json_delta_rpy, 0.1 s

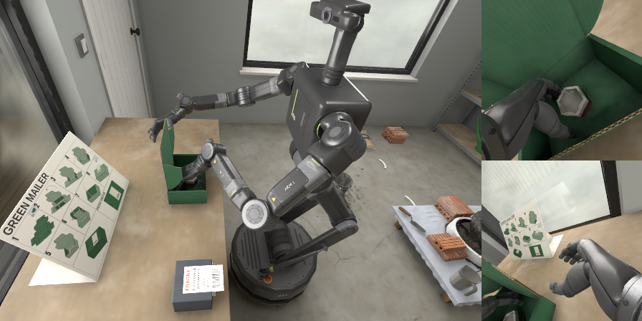R 612 -190 917, -1 91 -41, 100 1 0, 54, tips 15 12 124, 21 81 125, 4 81 125, -12 82 122, -28 84 109. L 481 18 823, -2 0 -100, -100 3 2, 83, tips 15 2 125, 21 -96 126, 4 -96 125, -12 -97 121, -27 -94 107. Base. Camera 405 765 1624, -13 -74 -66, -99 10 9

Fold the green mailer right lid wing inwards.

{"right": {"position": {"x": -0.6, "y": 2.5, "z": -0.4}, "rotation": {"roll": 1.1, "pitch": 0.1, "yaw": -0.2}, "grip": 0.56}, "left": {"position": {"x": 0.3, "y": -0.1, "z": -2.5}}}
